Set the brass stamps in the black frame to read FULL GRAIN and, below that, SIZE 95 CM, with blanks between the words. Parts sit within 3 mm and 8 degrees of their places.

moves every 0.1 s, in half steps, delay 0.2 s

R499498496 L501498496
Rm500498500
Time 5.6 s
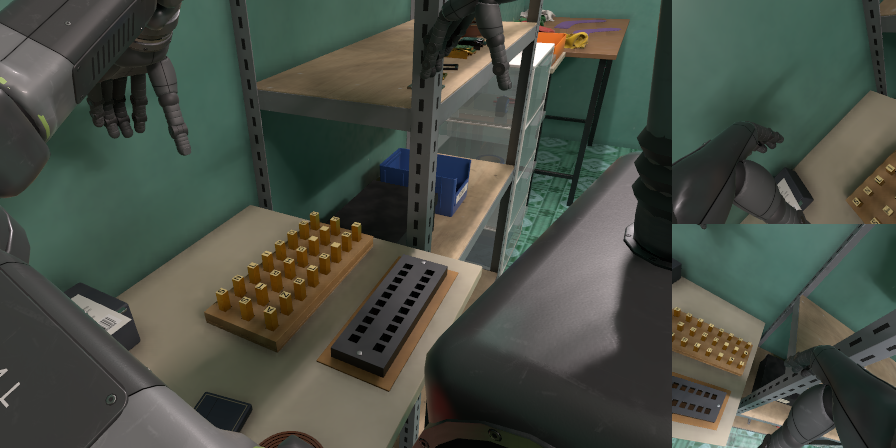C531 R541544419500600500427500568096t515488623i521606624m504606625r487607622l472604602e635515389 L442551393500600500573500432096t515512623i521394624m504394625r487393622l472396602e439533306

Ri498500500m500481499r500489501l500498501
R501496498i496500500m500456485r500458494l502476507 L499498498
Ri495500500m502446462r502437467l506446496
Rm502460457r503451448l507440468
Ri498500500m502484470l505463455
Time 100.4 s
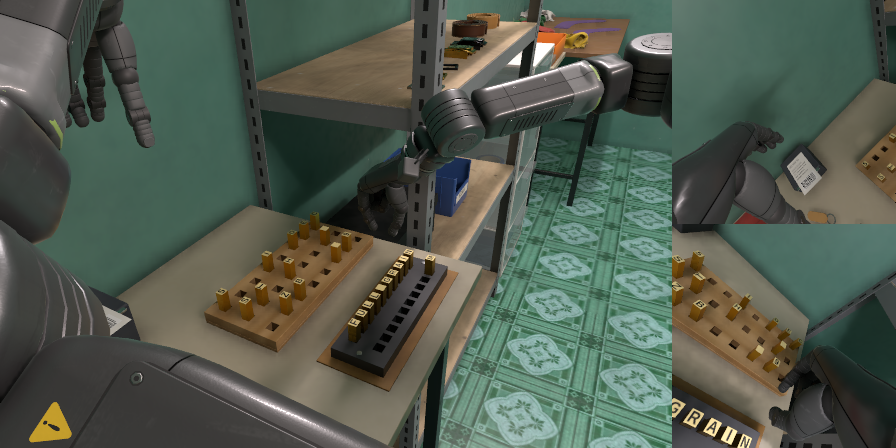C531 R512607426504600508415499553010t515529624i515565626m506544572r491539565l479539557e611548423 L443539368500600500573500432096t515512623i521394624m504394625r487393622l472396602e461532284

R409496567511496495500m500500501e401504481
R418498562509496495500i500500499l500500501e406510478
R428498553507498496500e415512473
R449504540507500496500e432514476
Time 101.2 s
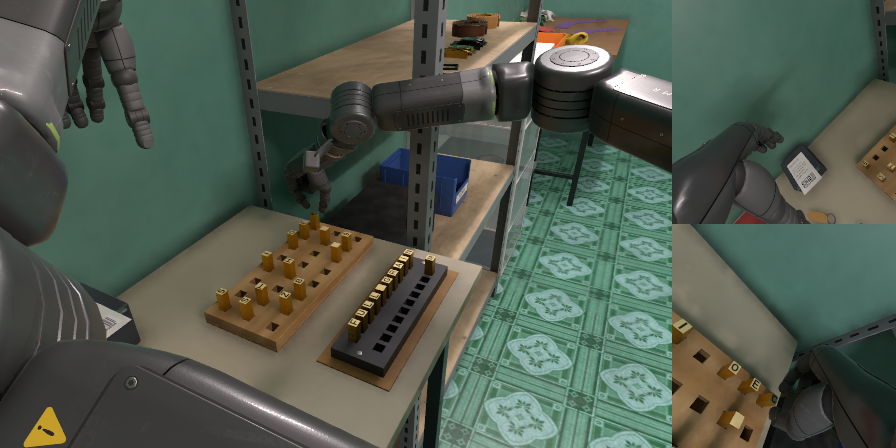C531 R484608448511598517414501551010t515529624i515564625m506544574r490540566l478539559e578549416 L442539368500600500573500432096t515512623i521394624m504394625r487393622l472396602e461532284

hold
hold
R502514501
R505528503t500503500i500499500
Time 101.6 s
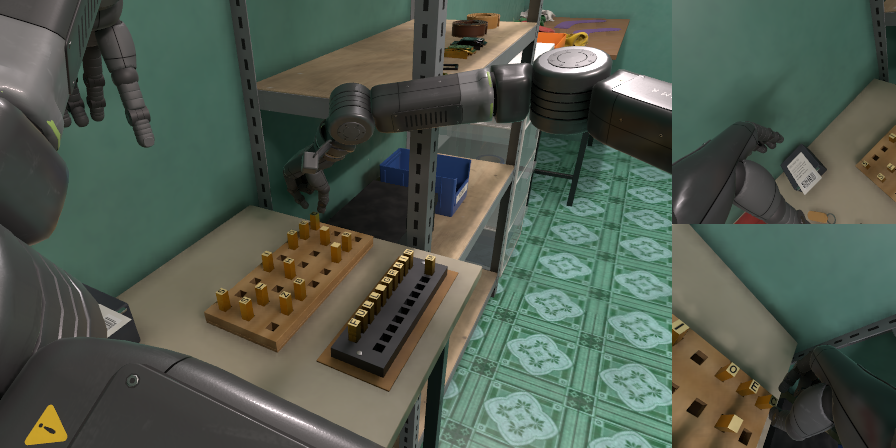C531 R484608448511598518414500551010t515529624i515564625m506544574r490540566l478539559e577550415 L443539368500600500573500432096t515512623i521394624m504394625r487393622l472396602e461532284

R505530503t500505500i500497501
R502520501t500505500
R502510499t500505500i500495500
R501504498t500505500i501493500
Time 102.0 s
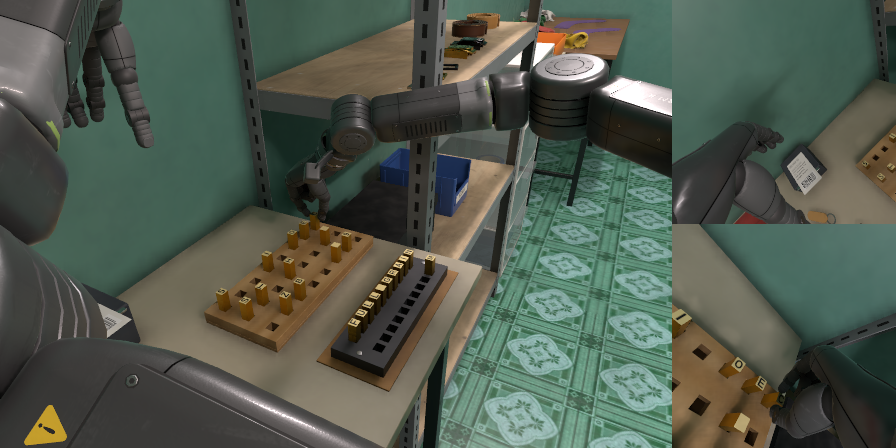C531 R484613449511598518414500551006t515532624i515563626m506544574r490540566l478539559e577552415 L443539368500600500573500432096t515512623i521394624m504394625r487393622l472396602e461532284

R501500498t500501500i501493500
Rt501504498i501495498
R502492499t501509497i501492496m500500497r500500498l501500498
R502478499t502514495i502489495r500500497
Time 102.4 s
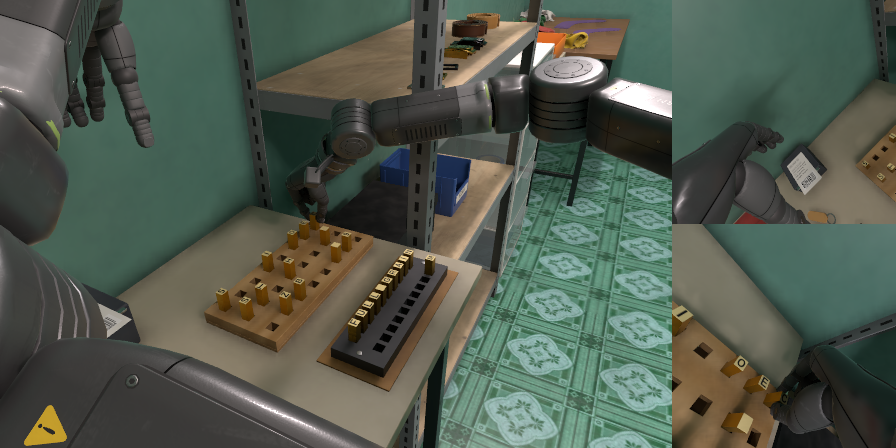C531 R484614449511598518414500551002t514534625i516559627m506544574r490540566l478539559e577553415 L443539368500600500573500432096t515512623i521394624m504394625r487393622l472396602e461532284

R502454499m500500497l501500497
R503440495t501512496m500500497r500500497
R514438485t501511497m500500497r500500497l501500498
R529448473m500500497l500500498e532466509
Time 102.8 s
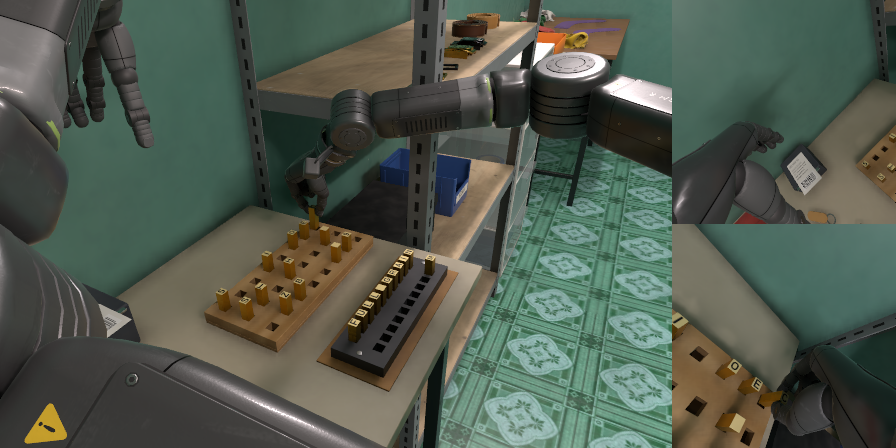C531 R484609449511598518414500551000t515536624i516559626m506544571r490540563l479539557e577552416 L442539368500600500573500432096t515512623i521394624m504394625r487393622l472396602e461532284

R550462456m500500497r500500497l500500498e553466516
R563476439e566474518
R576488427502500501500m500500497r500501497l500501498e572482518
R583494421e571486514
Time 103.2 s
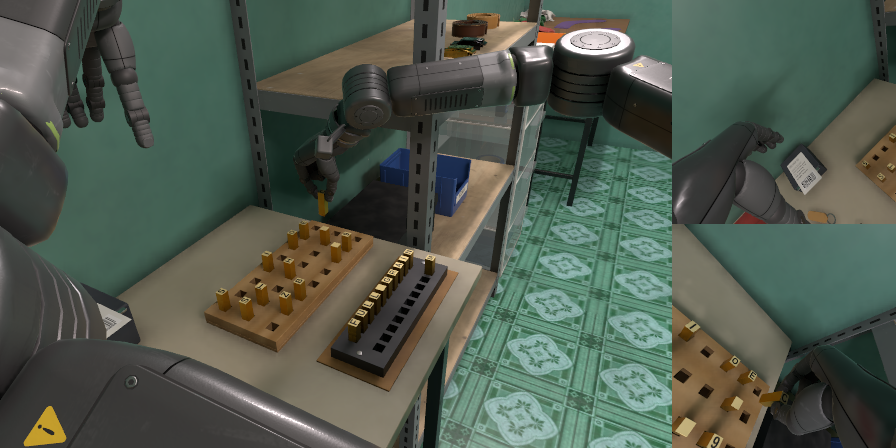C531 R491600442510598518414500551001t515536624i516559625m507544567r490540560l479540554e584545418 L442539368500600500573500432096t515512623i521394624m504394625r487393622l472396602e461532284

R588498416m500500497r500501498l500501498e572492512
R588498416e569494509
R586498416500502500500e560496505
R584498419m500501499r500502499l500501499e555496502
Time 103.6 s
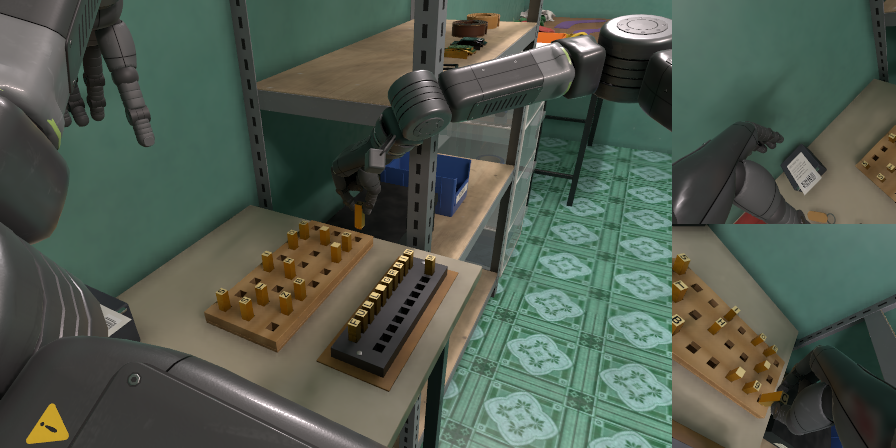C531 R507599427509598519414498551001t515536624i516559625m507544564r490541557l478541552e600542421 L443538368500600500573500432096t515512623i521394624m504394625r487393622l472396602e461532284

R578498425e544498500
R568500434e537498499
R550508450
R533516465
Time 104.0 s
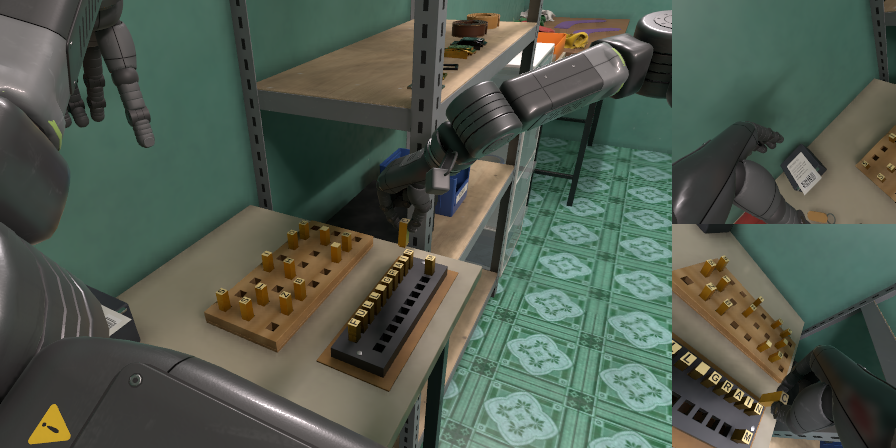C531 R524599412509598520414497551001t515536624i516559625m507545563r490542556l478542551e612541422 L443538368500600500573500432096t515512623i521394624m504394625r487393622l472396602e461532284

R516528483499502498500
R507536494
R501534498
R501526498
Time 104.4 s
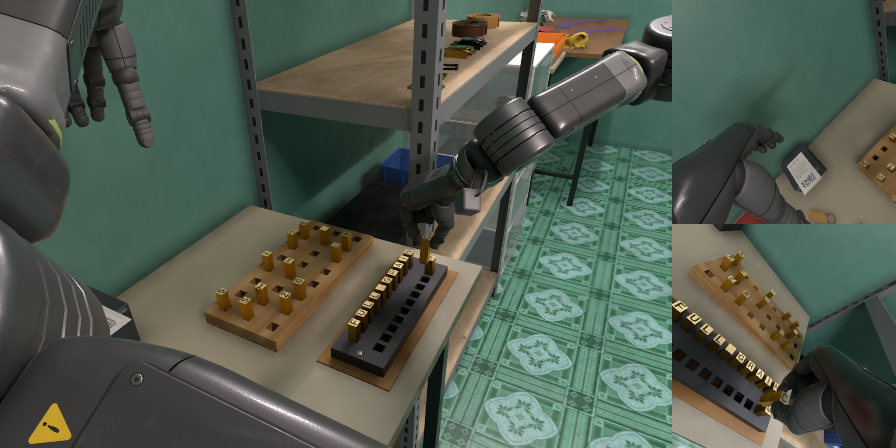C531 R530603406510598519415498552001t515536624i516559625m507545563r490543556l478542551e615542422 L443539368500600500573500432096t515512623i521394624m504394625r487393622l472396602e461532284

R499512498
R501504498
hold
hold
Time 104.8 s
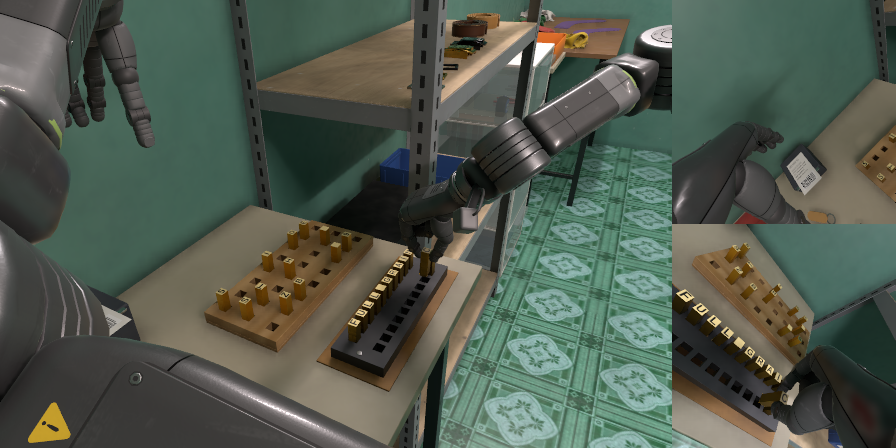C531 R530608406510598519415498552001t515536624i516559625m507545563r490543556l478542551e614545422 L443539368500600500573500432096t515512623i521394624m504394625r487393622l472396602e461532284

R499500498501502498500
R501504498502506493500
R501506498
R501506498
R499510498
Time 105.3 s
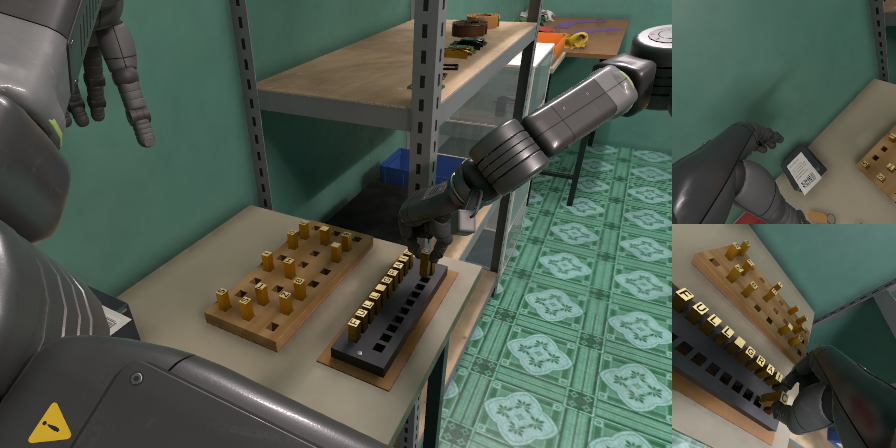C531 R530609406512597520416500553001t515536624i516559625m507545563r490543556l478542551e612545422 L443539368500600500573500432096t515512623i521394624m504394625r487393622l472396602e461532284

R501514498
R501510498
hold
hold
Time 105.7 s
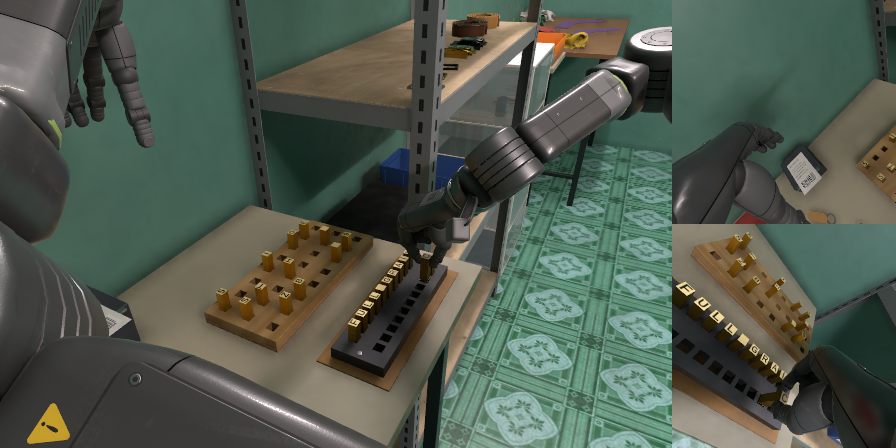C531 R530612406513597520416501554001t515536624i516559625m507545563r490543556l478542551e611546423 L443539368500600500573500432096t515512623i521394624m504394625r487393622l472396602e461532284

R499506498t502512496
R499512498
R502514499
R502508499t501509497i501491497
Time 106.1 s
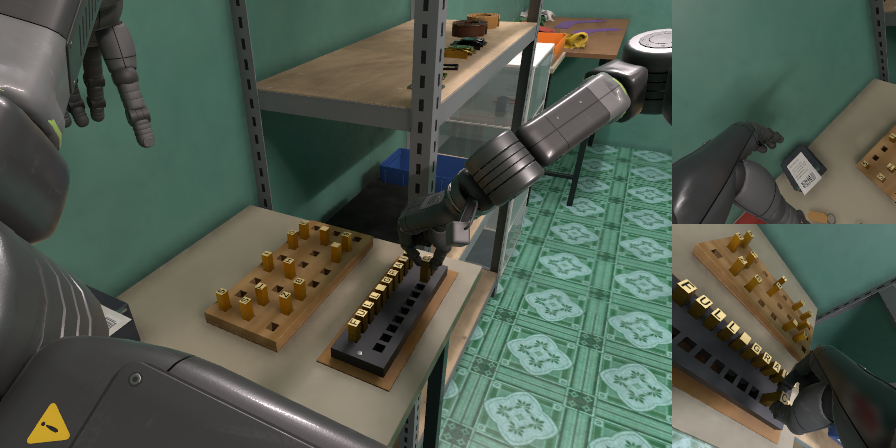C531 R530612406513597520416500554001t515536624i516559625m507545563r490543556l478542551e611547423 L443539368500600500573500432096t515512623i521394624m504394625r487393622l472396602e461532284

Rt500503499i500497499
R501496498t500499500i500501500
Rt500499500i500501500
R499490498t500498500i500501500e500488500
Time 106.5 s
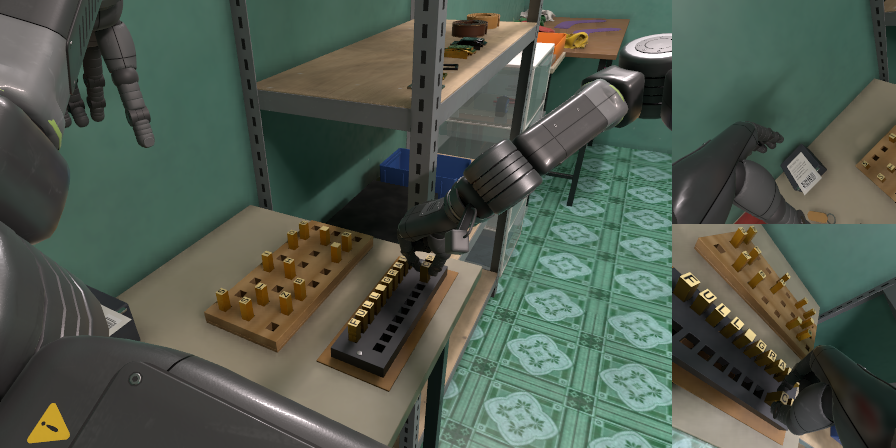C531 R530615406513597520416501554002t515535624i516559626m507545563r490543556l478542551e611548423 L443539368500600500573500432096t515512623i521394624m504394625r487393622l472396602e461532284

R499474498t500498500i500502500
R498460501t500496500i500504500
R488460508498500501500t500497500i500503500
R473468521494500502500m500501503r500498503l500499501
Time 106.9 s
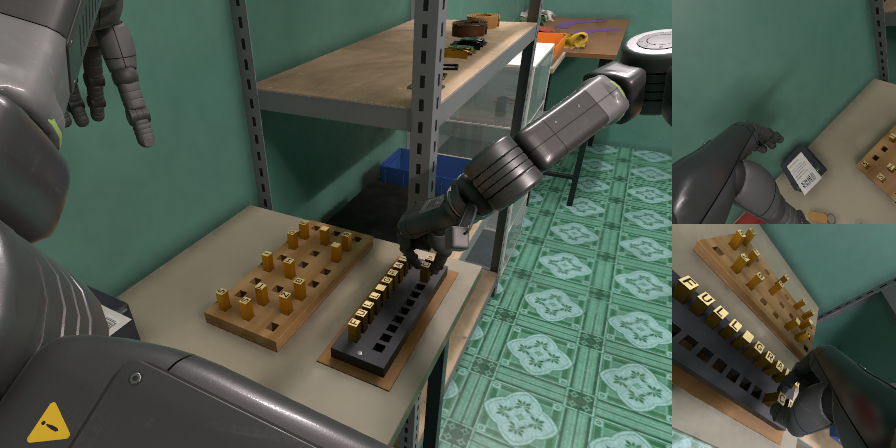C531 R530613406513597520416500554005t515533624i516561626m507545563r490543556l478542551e611546423 L443539368500600500573500432096t515512623i521394624m504394625r487393622l472396602e461532284

R451480538493498504500t500499500m500498507r500498506l501498505
R432488551490498507500m500499504r500498506l501499504e475498499
R418496562488498508500i499500500m500499506r500500503l501498504
R414496567488496510500m500500505r500500502l500499504
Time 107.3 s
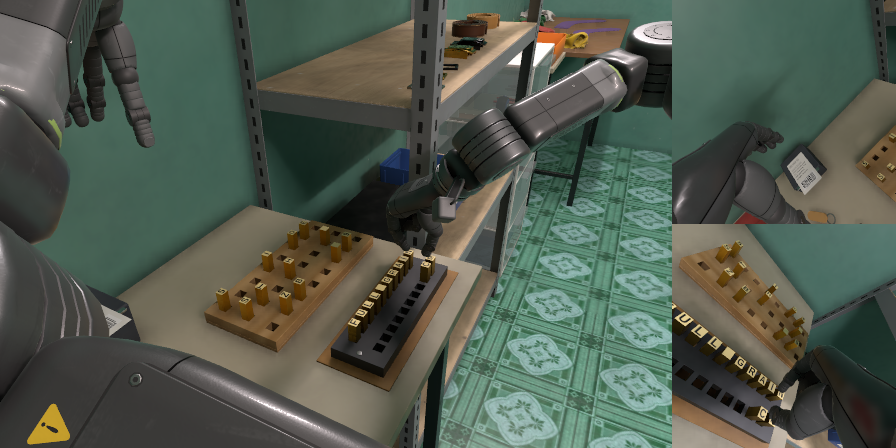C531 R524607410512598517416501554009t515530624i516564626m507545566r490541559l478541553e610544422 L443539368500600500573500432096t515512623i521394624m504394625r487393622l472396602e461532284

R410498568488496510500m499500505r500500502l500499504
R412498568488496510500l500500502e444510494
R418498562488498510500r500500502l500500501
R429498555490498509500m500500501r500500502
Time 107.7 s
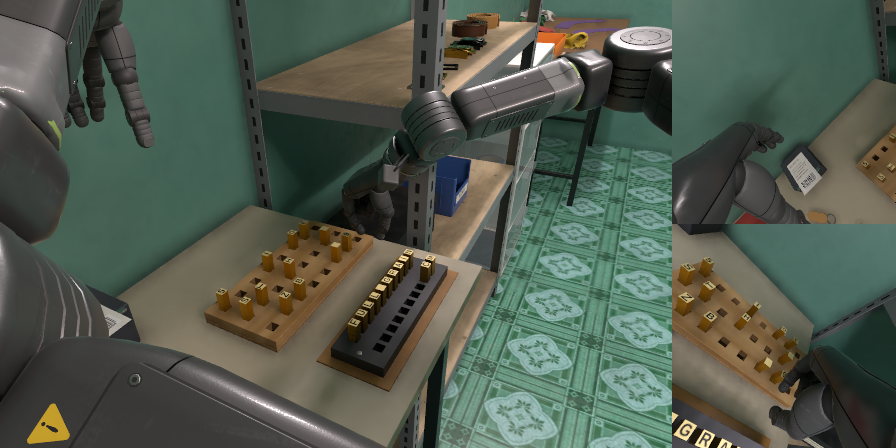C531 R506606423507599508415501552009t515530624i515565626m507543573r490540563l478539558e602546422 L443539368500600500573500432096t515512623i521394624m504394625r487393622l472396602e461532284

R447504539494498508500
R466508527497500505500
R484506511499500502500
hold
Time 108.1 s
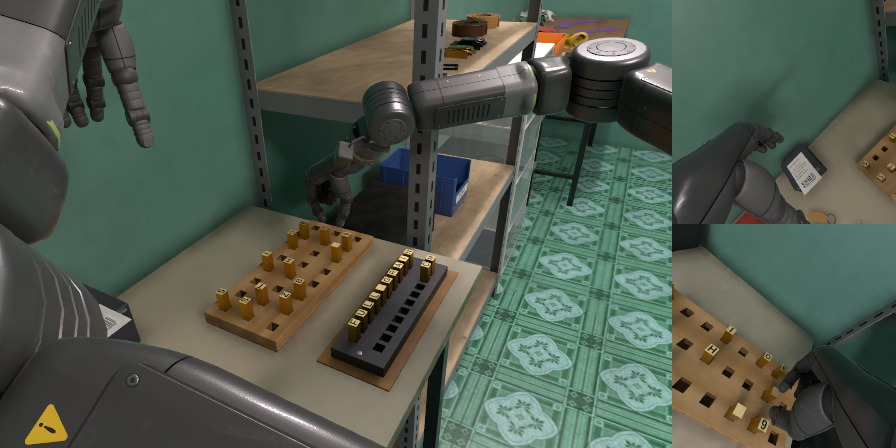C531 R491607434501600501414501550009t515530624i515565626m506543574r490540566l478539559e591549420 L442539368500600500573500432096t515512623i521394624m504394625r487393622l472396602e461532284

hold
hold
hold
R502514499
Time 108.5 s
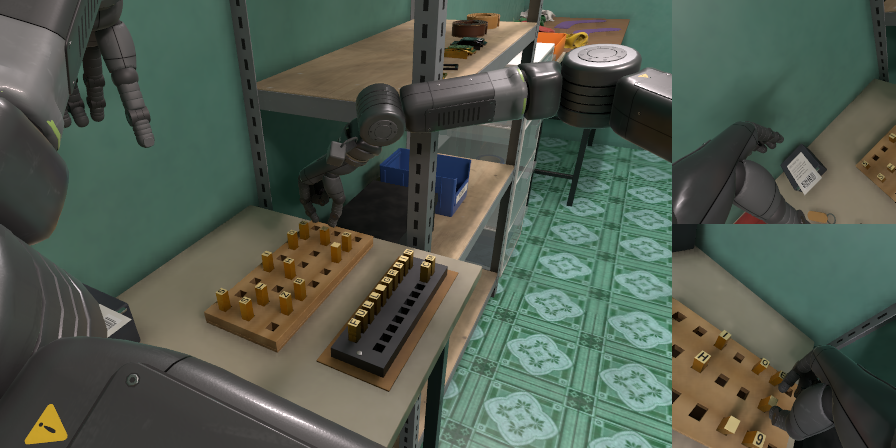C531 R489608435500600500414500550009t515530624i515565626m506543574r490540566l478539559e589550420 L443539368500600500573500432096t515512623i521394624m504394625r487393622l472396602e461532284

R502528499t500503500i500496500
R501532498t500505500i501493500
R501520498i501493500
R501510498t500504500i501493500
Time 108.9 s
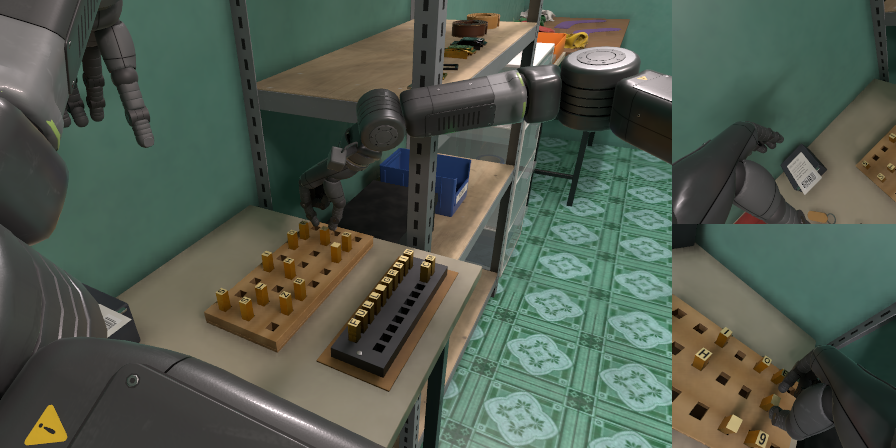C531 R489611436500600500414500551008t515530624i515564626m506543574r490540566l478539559e589552420 L443539368500600500573500432096t515512623i521394624m504394625r487393622l472396602e461532284

R502504499t500502500i500496499
Rt501506498i501493497m500500499r500500499l501500499
Rt501511496i502489495m500500497r500500497l501501497
R501490498t501512496i502489496
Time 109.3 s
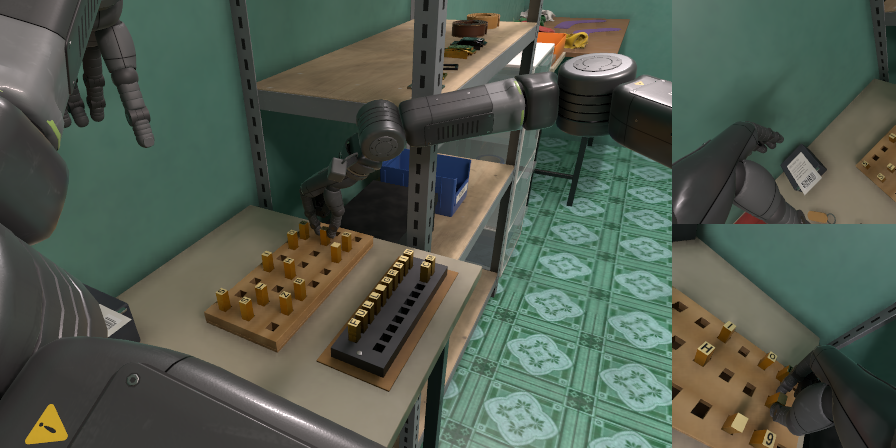C531 R489614435500600500414500550003t515533625i516558627m506544574r490540566l478539559e589553420 L443539368500600500573500432096t515512623i521394624m504394625r487393622l472396602e461532284

R501476498m500500497r500500497l501500497
R501456498m500500497r500500497l500500498e498476499
R503442497m500500497l500500498
R514440485m500500497r500500497l500500498
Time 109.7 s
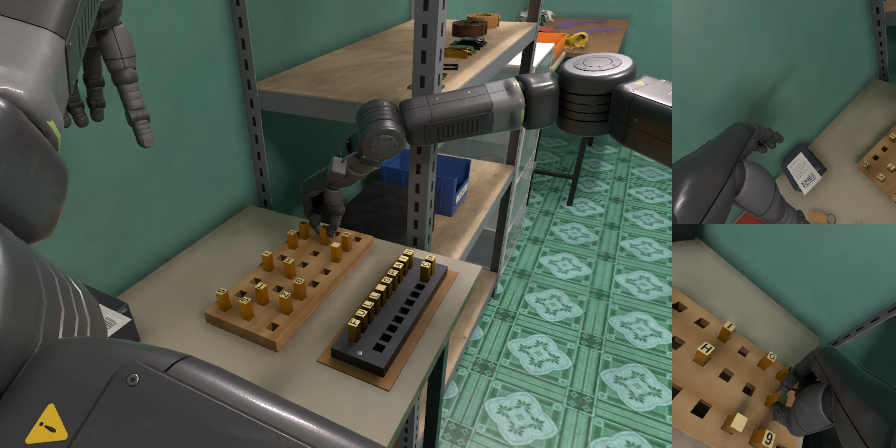C531 R489613435501600500414500551001t515534624i516557626m506544571r490540563l479540556e589553420 L442539368500600500573500432096t515512623i521394624m504394625r487393622l472396602e461532284

R527448473
R550460456m500500497r500501497l500501498
R566474441501502502500
R579486429m500500497l500501498e569486509
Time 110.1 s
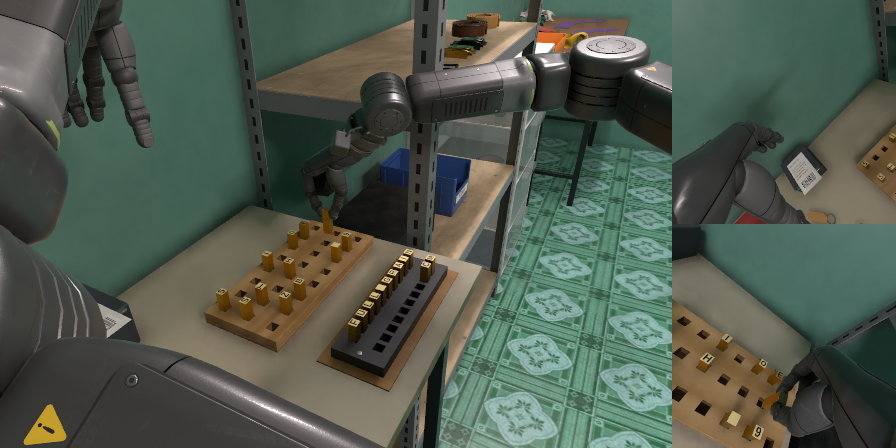C531 R492602433500600500414500550002t515534624i516557626m506544568r491540559l479540554e592547420 L443539368500600500573500432096t515512623i521394624m504394625r487393622l472396602e461532284

R586494423t502511496m500500497r499501499l500501499e573486506
R589498419
R587498420500502500500
R580500426m500501499r500501499
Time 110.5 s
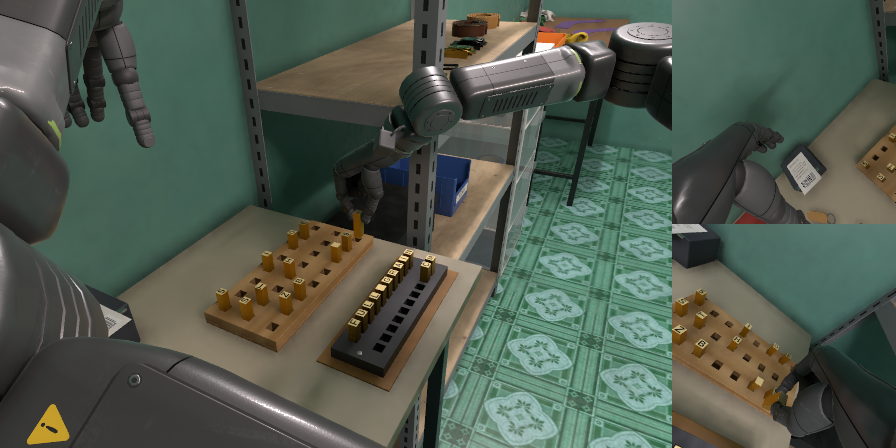C531 R506599420499600501414499551001t515534624i516557626m506544564r490541557l478541551e606544422 L443539368500600500573500432096t515512623i521394624m504394625r487393622l472396602e461532284

R571500435
R552508451e530500497
R536516466
R516528483
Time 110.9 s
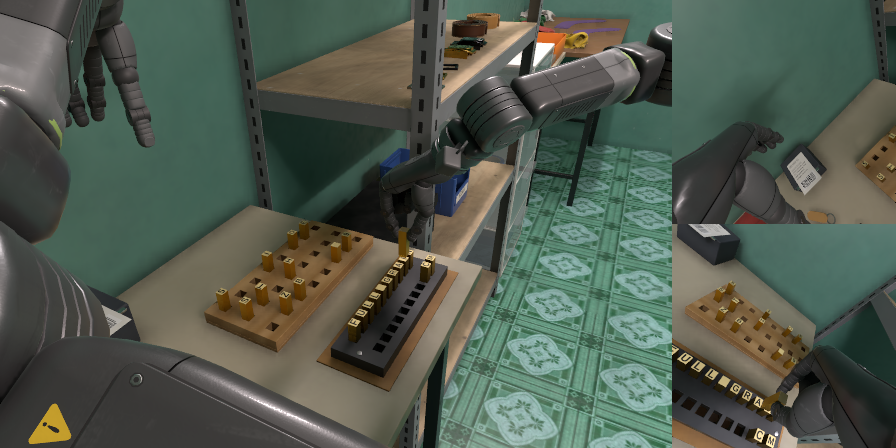C531 R522599406498600501415498552002t515534624i516557626m506545563r490542556l478541551e618545422 L443538368500600500573500432096t515512623i521394624m504394625r487393622l472396602e461532284

R506536492
R501536498
R499526498502500499500
R501512498
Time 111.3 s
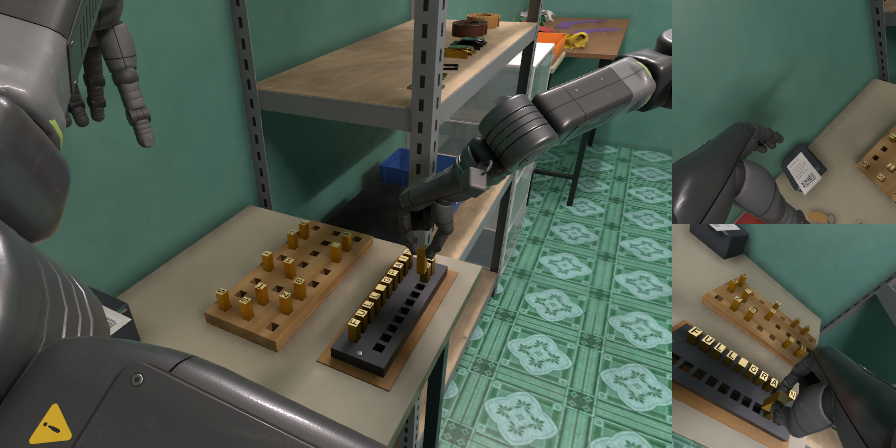C531 R527605402499600501415499552002t515534624i516557626m506545563r490542556l478541551e620546422 L443539368500600500573500432096t515512623i521394624m504394625r487393622l472396602e461532284

R501502498
hold
hold
R501502498501502504500
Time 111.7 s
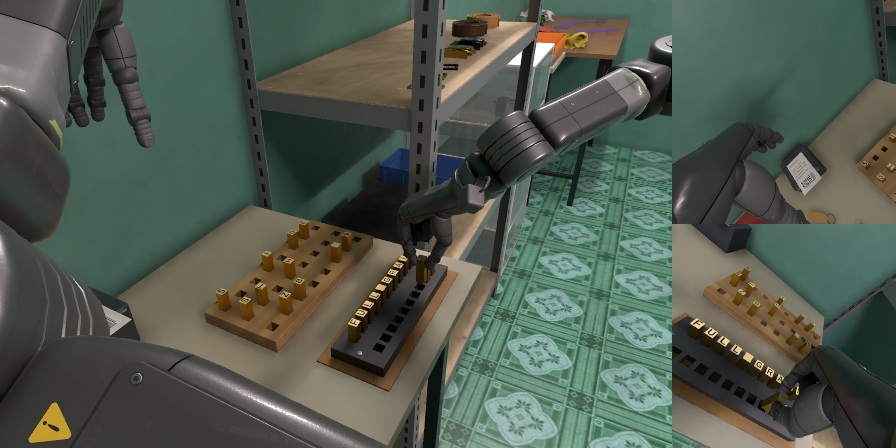C531 R527608402499600502415498552002t515534624i516557626m506545563r490542556l478541551e620548422 L443539368500600500573500432096t515512623i521394624m504394625r487393622l472396602e461532284

R501504498504502505500
R501506498
R501504498
R501510498
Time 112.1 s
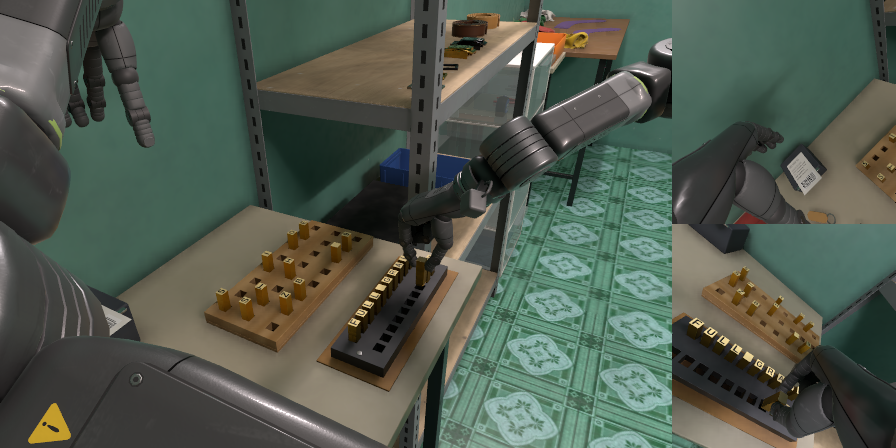C531 R527609402497600503415496553002t515534624i516557626m506545563r490542556l478541551e620549422 L443539368500600500573500432096t515512623i521394624m504394625r487393622l472396602e461532284

R499514498
R500510500
hold
hold
